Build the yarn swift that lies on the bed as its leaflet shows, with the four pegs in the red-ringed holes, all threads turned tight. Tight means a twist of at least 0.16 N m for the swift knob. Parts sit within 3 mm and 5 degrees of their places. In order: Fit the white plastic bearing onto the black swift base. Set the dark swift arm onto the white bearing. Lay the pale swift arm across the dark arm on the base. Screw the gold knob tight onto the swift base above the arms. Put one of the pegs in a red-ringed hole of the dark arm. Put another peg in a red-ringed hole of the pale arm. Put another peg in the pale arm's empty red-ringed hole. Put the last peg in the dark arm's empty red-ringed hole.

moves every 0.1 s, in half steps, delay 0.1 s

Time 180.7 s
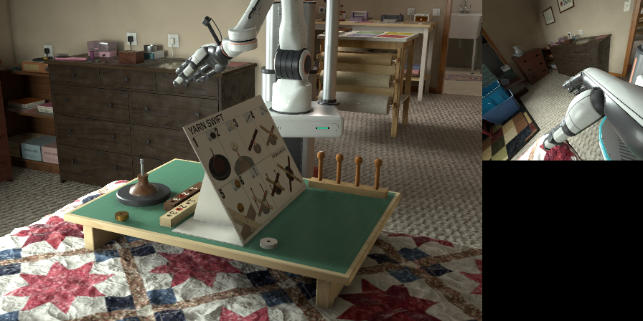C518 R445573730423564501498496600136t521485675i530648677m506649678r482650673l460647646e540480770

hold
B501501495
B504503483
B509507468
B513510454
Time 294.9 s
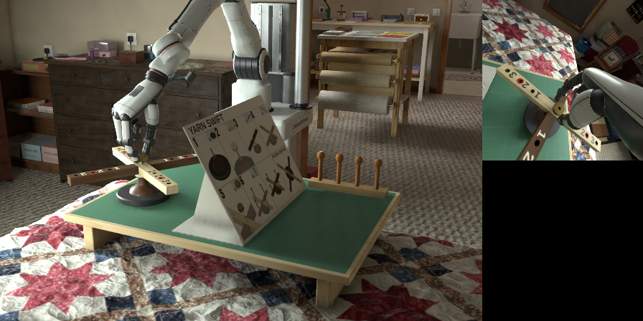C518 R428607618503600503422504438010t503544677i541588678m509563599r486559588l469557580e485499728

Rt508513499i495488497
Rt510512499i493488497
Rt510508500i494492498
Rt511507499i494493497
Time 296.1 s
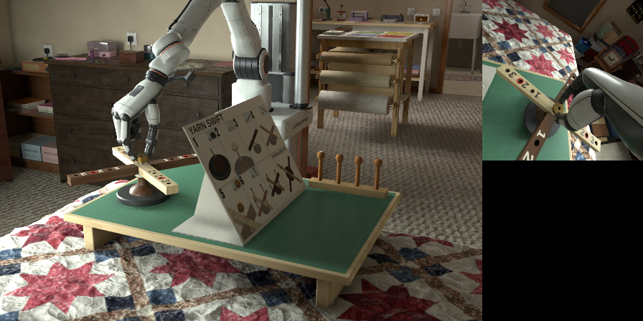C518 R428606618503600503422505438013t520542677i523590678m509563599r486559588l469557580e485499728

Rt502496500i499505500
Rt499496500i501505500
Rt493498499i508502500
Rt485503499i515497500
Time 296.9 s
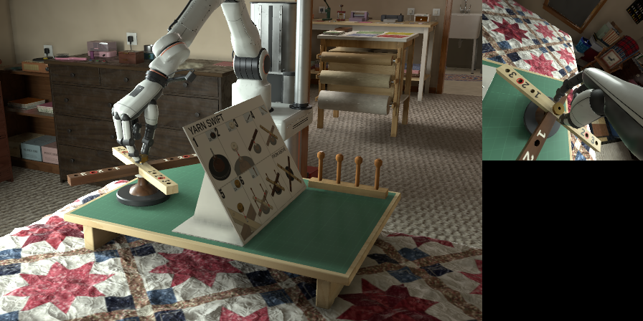C518 R428607618503600503422504438007t502546677i542586678m509563599r486559588l469557580e485499728

Rt510513499i493487497
Rt511508500i494491498
Rt511508499i495492497
Rt512507499i494493497
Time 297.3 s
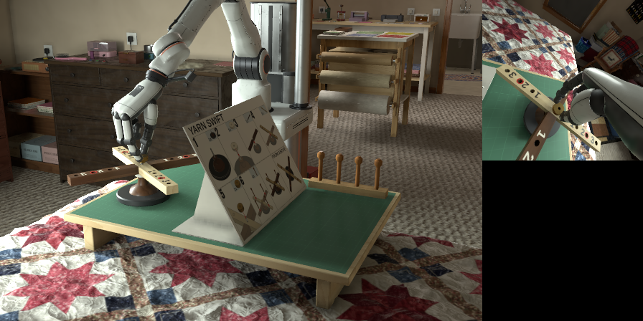C518 R428606618503600503422504438002t504550677i539582678m509563599r486559588l469557580e485499728

Rt513507498i493493496
Rt515507497i492493496
Rt516509497i492492496
Rt516510497i492491497
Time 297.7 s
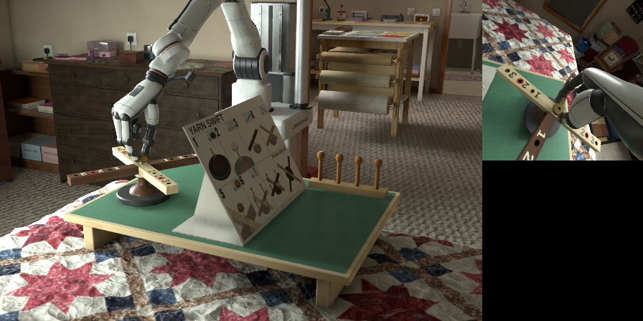C518 R428607618503600503422504438009t509545677i533587678m509563599r486559588l469557580e485499728

Rt515512497i493490497
Ri494489496
Rt505500499i496501499
Rt502497499i498504499
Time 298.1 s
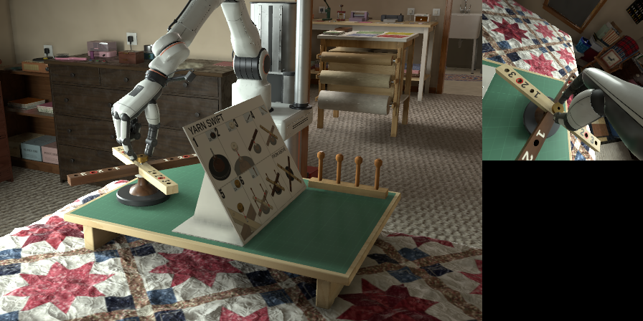C518 R428607618503600503422504438013t522542677i522590678m509563599r486559588l469557580e485499728

Rt500496499i500505500
Rt496498500i505503500
Rt487501500i512499500
Rt482507500i518494500
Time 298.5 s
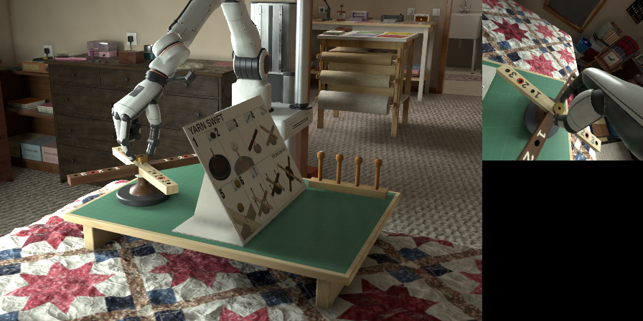C518 R428607618503600503422504438019t520538676i525595677m509564599r486559588l469557580e485499728

Rt483510500i516491500
Rt492510500i508491500
Rt502511500i499489499
Rt509512499i494488497
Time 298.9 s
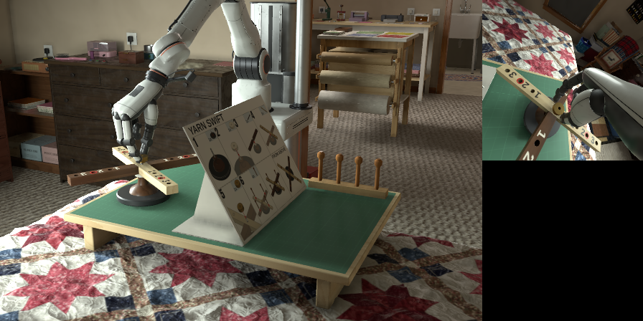C518 R428607618503600503422504438005t502548677i542585677m509564599r486559588l469557580e485499728

Rt511508500i494490498
Rt511507499i495493497
Rt511507499i494493497
R501500501t512507498i493494497
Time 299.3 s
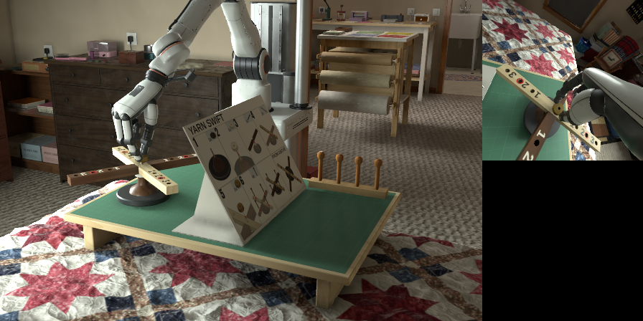C518 R428606618503600503422504438002t506549677i539582678m509564599r486559588l469557580e485499728

Rt513507498i492493497
Rt514508497i492493496
Rt514509497i492492496
Rt514511496i493491496
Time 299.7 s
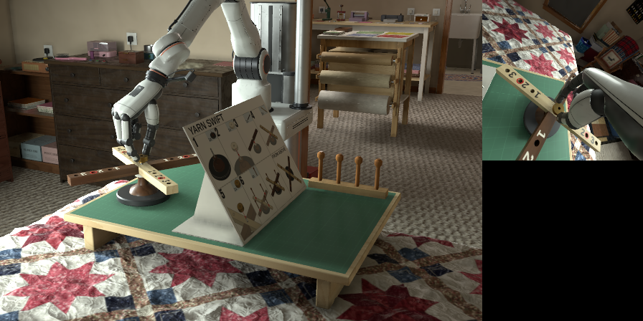C518 R428607618503600503422504438009t512545677i531587678m509564599r486559588l469557580e485499728

Rt512512497i494490497
Rt506499500i495501500
Rt504497500i498503500
Rt502495500i499505500
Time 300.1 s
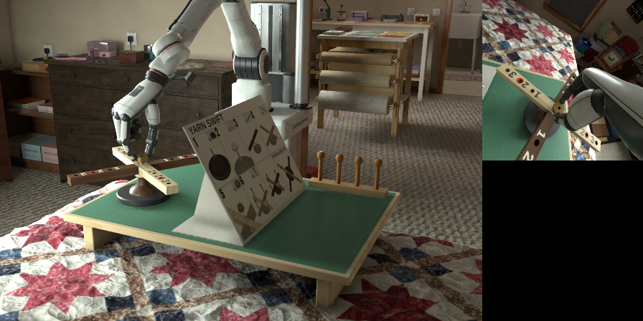C518 R428607618503600503422504438014t521542677i522590678m509563599r486559588l469557580e485499728

Rt499497500i502504500
Rt491499500i509502500
Rt484505500i516496500
Rt481509500i517492500
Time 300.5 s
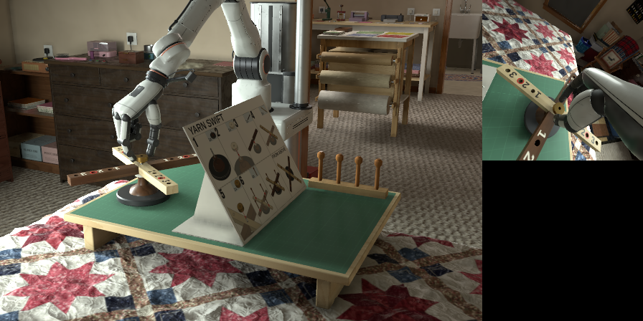C518 R428607618503600503422504438019t517539677i528594678m509563599r486559588l469557580e485499728

Rt487510500i511491500
Rt497511499i502490499
Rt507512499i496488498
Rt510512498i493487497
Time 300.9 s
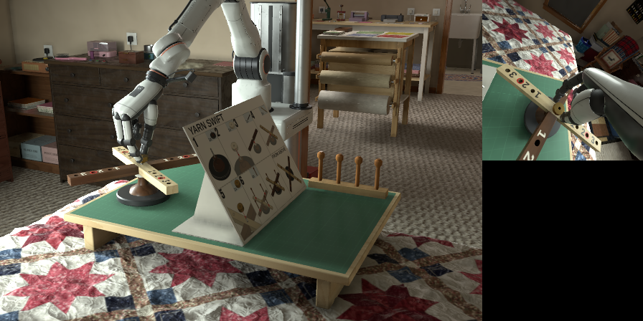C518 R428607618503600503422504438002t502550677i541583677m509563599r486559588l469557580e485499728

Rt511507500i495492498
Rt511506499i495493497
Rt512506499i494494497
Rt514506498i493494497
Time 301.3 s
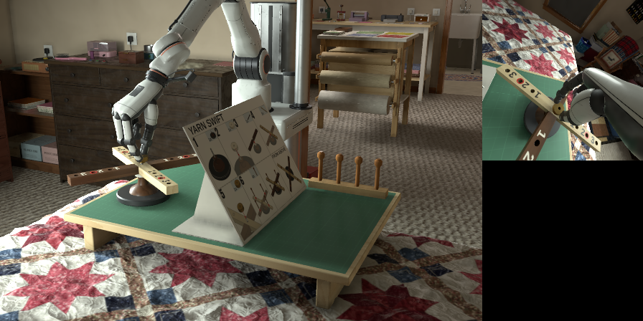C518 R428607618503600503422504438002t505549677i538583678m509563599r486559588l469557580e485499728

Rt514507497i491494496
Rt515509497i491493496
Rt515510497i492491496
Rt513512497i494490497
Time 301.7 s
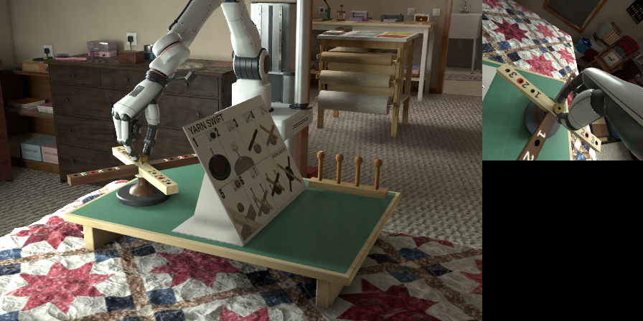C518 R428607618503600503422504438011t514544677i529589678m509563599r486559588l469557580e485499728

Rt511513497i496489497
Rt505499500i497502500
Rt503496500i499504500
Rt501495500i501505500
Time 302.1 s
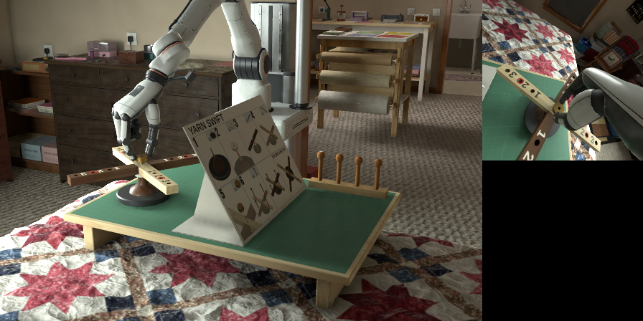C518 R428606618503600503422505438014t522542677i522591678m509563599r486559588l469557580e485499728

Rt494497500i506503500
Rt486502499i513498500
Rt481508499i517493500
Rt484510500i515491500
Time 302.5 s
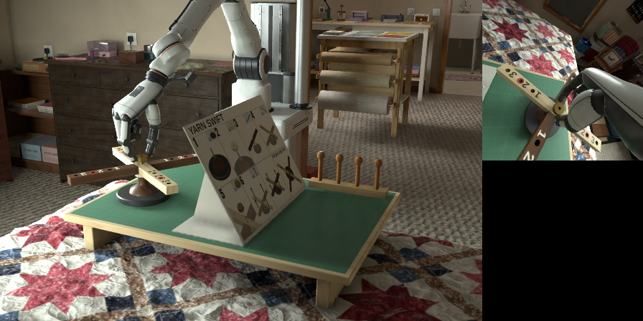C518 R428607618503600503422505438018t513540677i532593678m509563599r486559588l469557580e485499728

Rt493510500i506491499
Rt504511499i498489498
Rt510513499i493487497
Rt511508500i494491498
